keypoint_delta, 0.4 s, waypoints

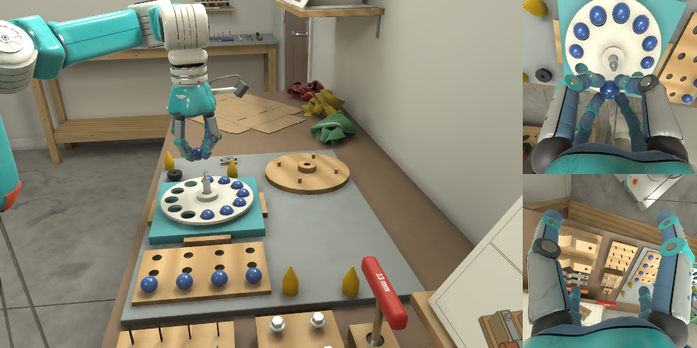R -269 104 202, 0 100 0, 40 0 92, 126, tips 0 -73 123, 72 0 123, 0 72 123, -72 0 123. L -122 287 673, 1 100 0, 88 -1 -48, 21, tips 0 17 123, 17 0 123, 0 -18 123, -18 0 123. Base. Camera 425, -1 45 89, 100 2 0

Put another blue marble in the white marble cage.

R499500500501500500501500500 L472542551486500509510499492t500496498i496500498m500505498r504500498 B500500500
